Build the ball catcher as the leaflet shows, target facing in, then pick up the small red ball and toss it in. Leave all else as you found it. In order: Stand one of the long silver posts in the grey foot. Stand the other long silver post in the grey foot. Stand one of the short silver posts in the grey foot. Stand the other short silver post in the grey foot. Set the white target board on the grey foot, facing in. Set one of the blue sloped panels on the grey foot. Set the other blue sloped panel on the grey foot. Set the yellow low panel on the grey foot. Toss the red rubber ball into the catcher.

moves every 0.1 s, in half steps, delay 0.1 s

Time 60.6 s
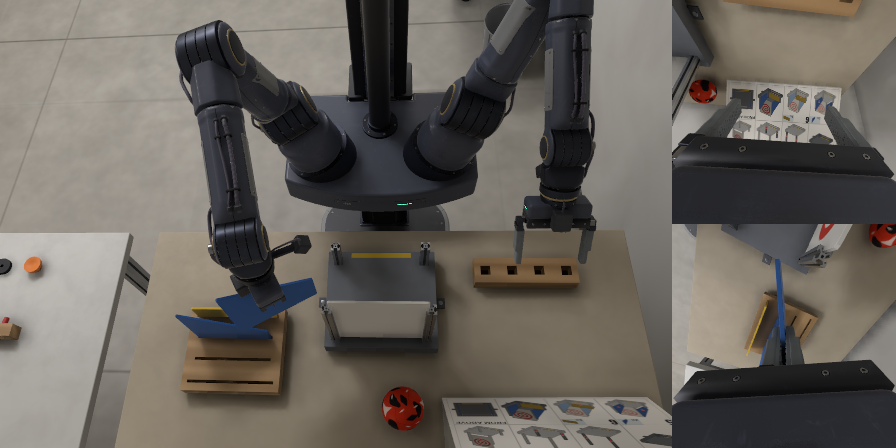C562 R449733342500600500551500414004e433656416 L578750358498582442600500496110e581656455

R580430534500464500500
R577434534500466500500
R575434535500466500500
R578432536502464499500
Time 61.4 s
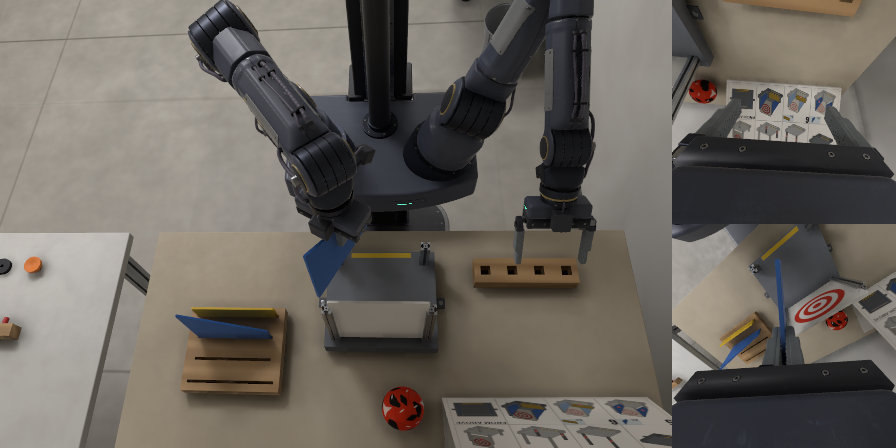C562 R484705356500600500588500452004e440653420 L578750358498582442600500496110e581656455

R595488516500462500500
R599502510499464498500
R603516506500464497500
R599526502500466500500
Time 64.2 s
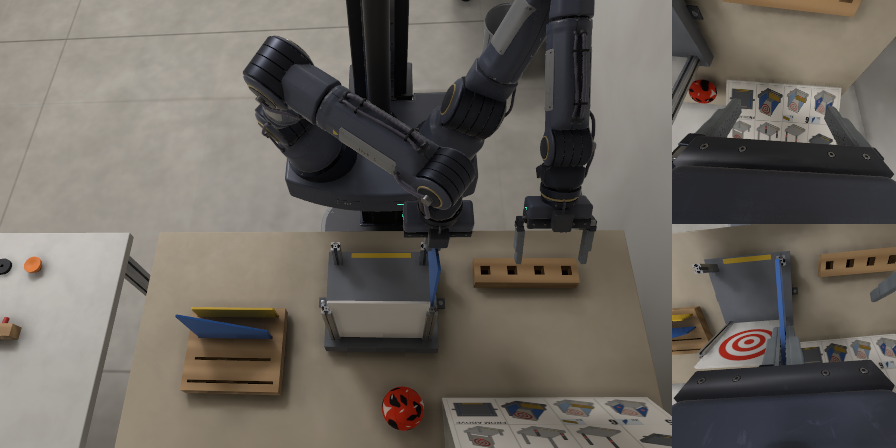C562 R520726357500600500600500496004e460660406 L578751358497582442600500496110e581656455

hold
hold
R497524503
R497554503
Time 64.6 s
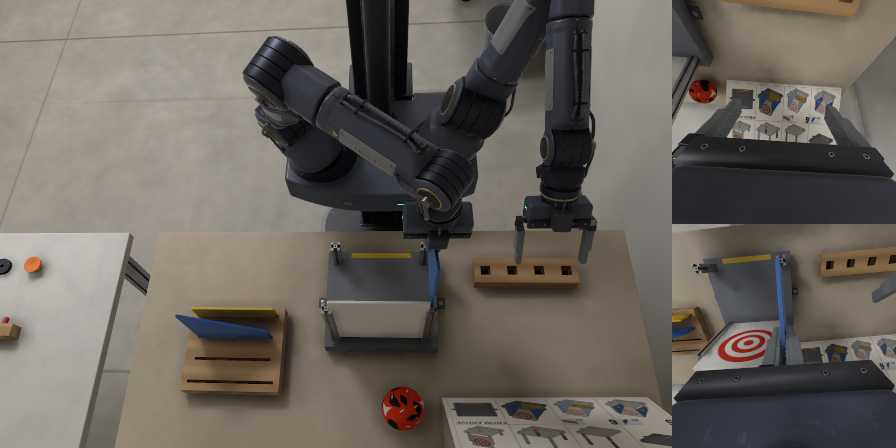C562 R520729357500600500600500496004e460660405 L578750358497582442600500496110e581656455

R498572501499502498500
R498572501
R497562503
R498550504
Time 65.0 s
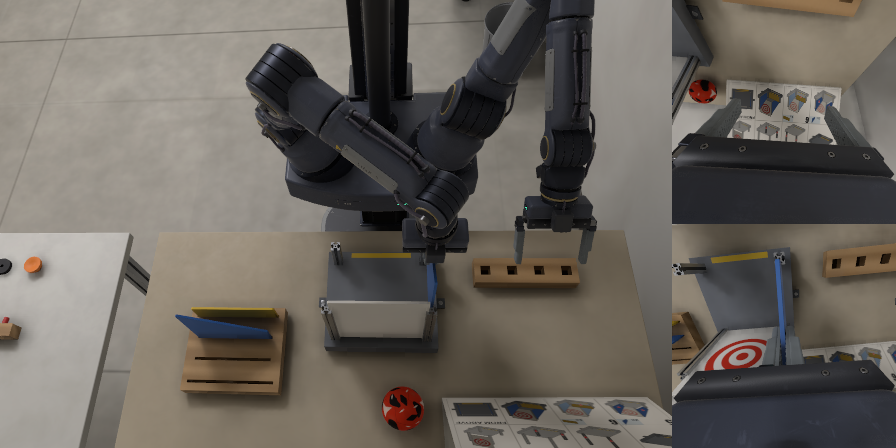C562 R520744357500600500600500495004e461662403 L578751358497582442600500496110e581656455

R498534504
R497524503
R497520503
R498518501
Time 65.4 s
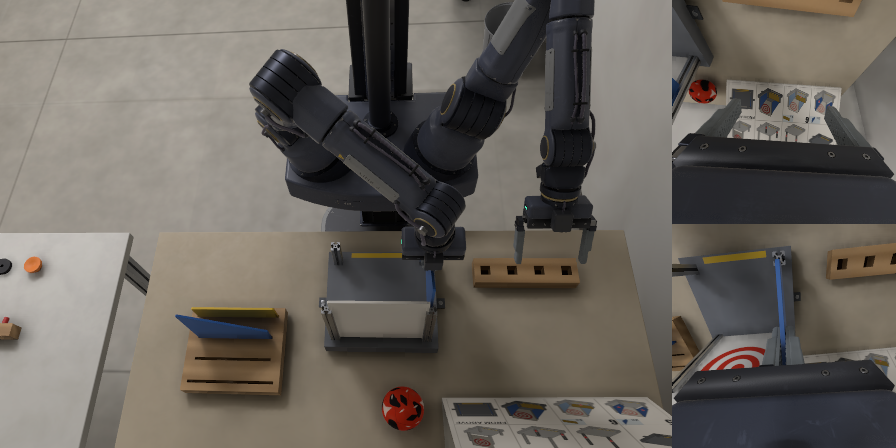C562 R520751357500600500600500495004e462663401 L578750358497582442600500496110e581656455

R498510501
hold
hold
R497528503
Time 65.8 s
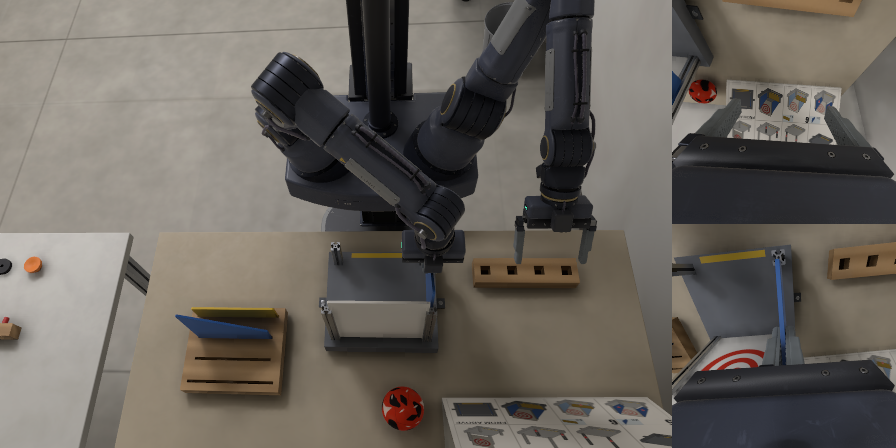C562 R520753357500600500600500495004e463663401 L578751358497582442600500496110e581656455

R498560501
R498574501
R497568503
R498554504
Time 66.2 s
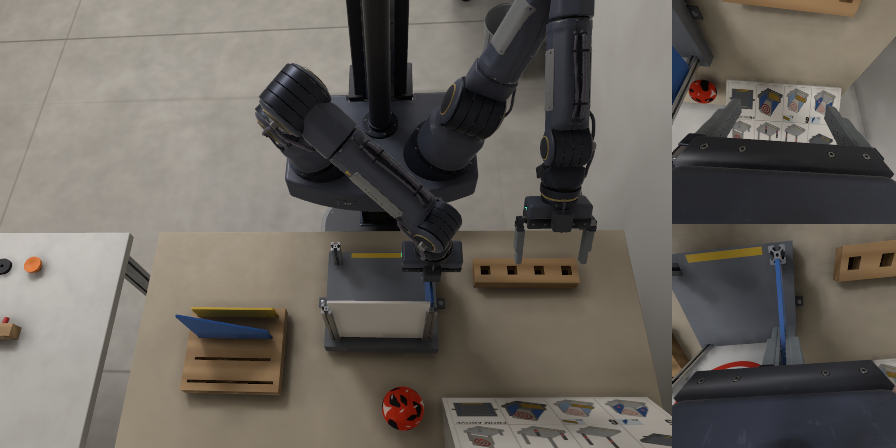C562 R520767357500600500600500495004e466667396 L578751358497582442600500496110e581656455

R498538504
R498518501
hold
hold
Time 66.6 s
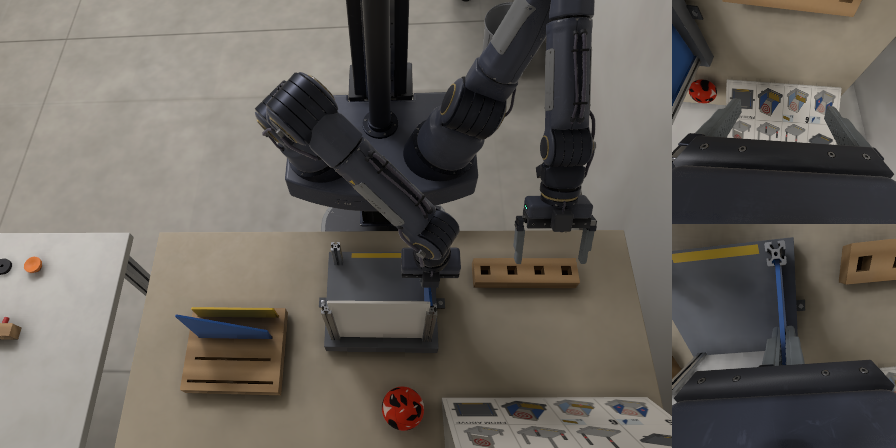C562 R520772357500600500600500495004e468669395 L578750358497582442600500496110e581656455

R498502501502500499520
hold
hold
hold
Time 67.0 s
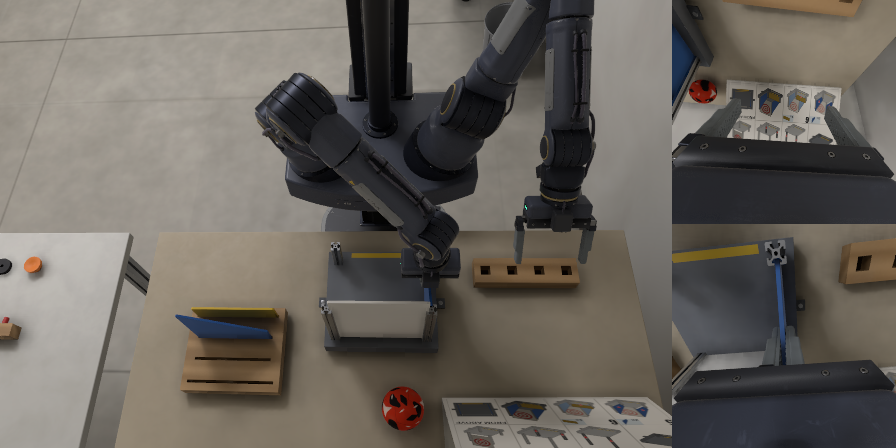C562 R520772357500600500600500495005e468669395 L578751358497582442600500496110e581656455

hold
hold
R497498503
hold
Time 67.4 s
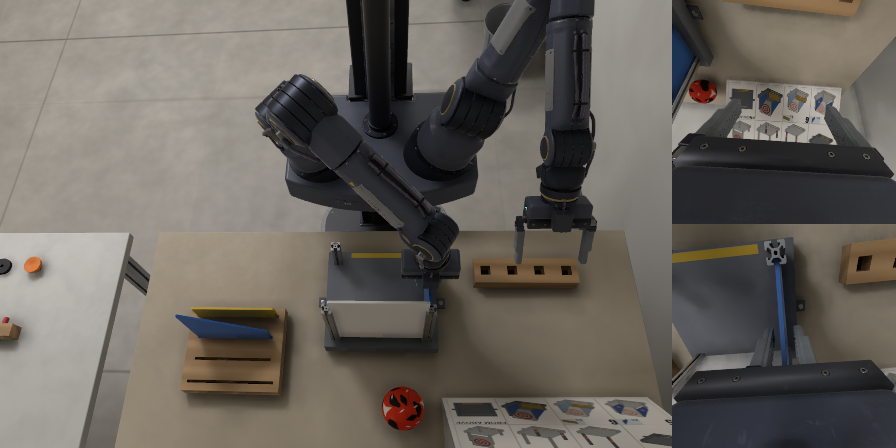C562 R520773357501600501600499495024e468669394 L578750358497582442600500496110e581656455

hold
hold
R498466501
R498432501
R498410504
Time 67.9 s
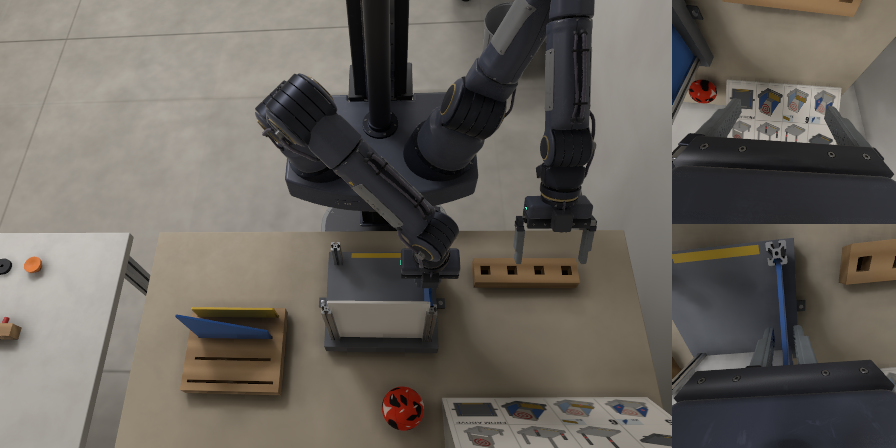C562 R520768357501600501600499495024e466667397 L578751358497582442600500496110e581656455

R495408504
R483416502500504500500
R464434502498510501500
R443464504500522500500
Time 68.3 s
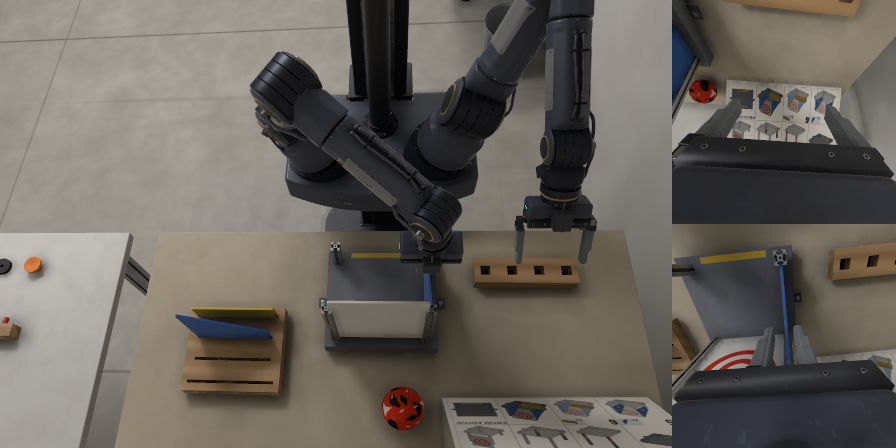C562 R518750357501600500600499493024e459661403 L578751358497582442600500496110e581656455

R425488504501532502500
R415502502501536502500
R411506500500536500500
R406508501500536500500
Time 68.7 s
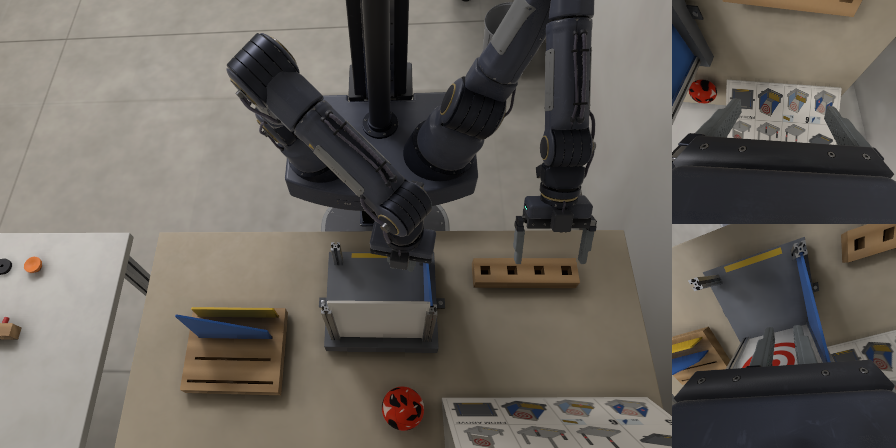C562 R502747357500600501595500470024e449657409 L578751358497582442600500496110e581656455

R410510503500536500500
R411510500498536501500
R409510499498536501500
R408508495500536500500
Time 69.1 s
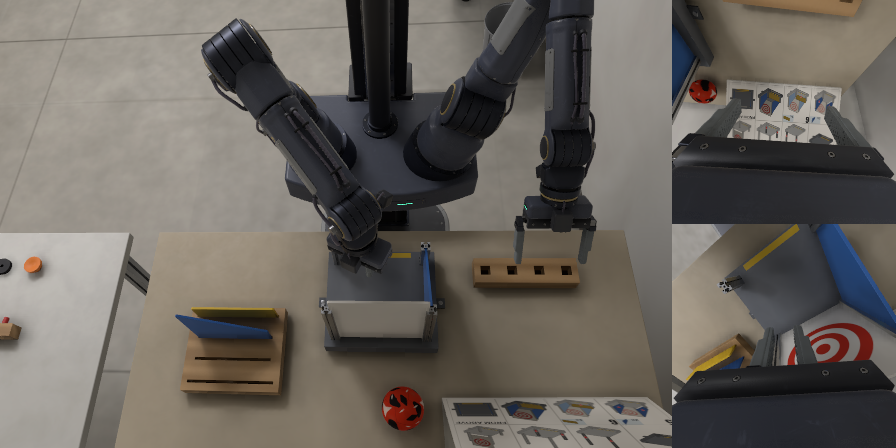C562 R482750357500600500584500445024e441655414 L578750358497582442600500496110e581656455

R411508492500536500500
R413510491500536500500
R410510488500538503500
R411508482498536501500
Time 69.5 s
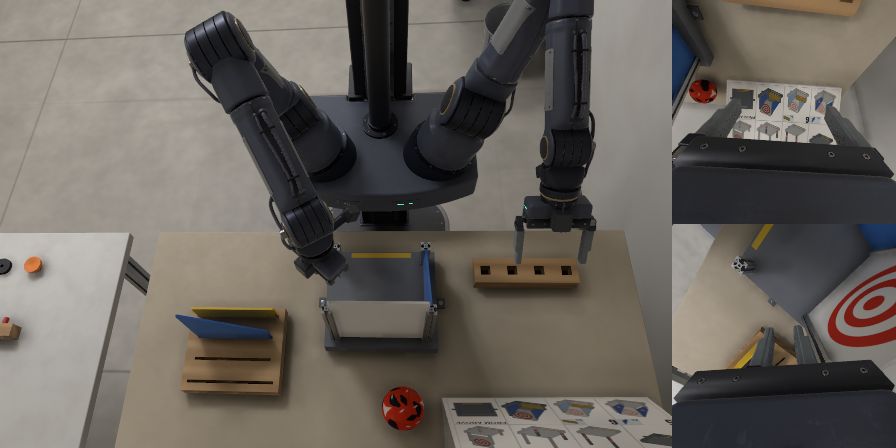C562 R463752355501600500565500424024e435655417 L578750358497582442600500496110e581656455

R415508481500536500500
R412510478500536500500
R413510475498536501500
R414510474498536501500
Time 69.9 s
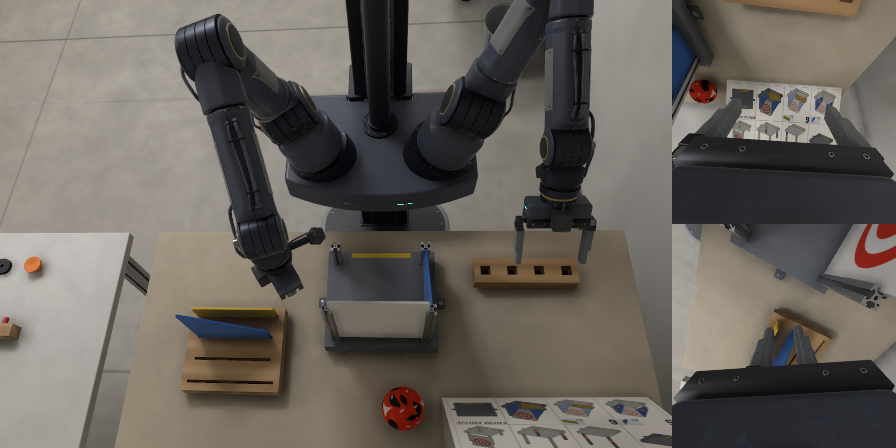C562 R444754350500600500542500409024e431656416 L578750358497582442600500496110e581656455

R418508473500536500500
R417508471500536500500
R414510471498536501500
R417510471498536501500
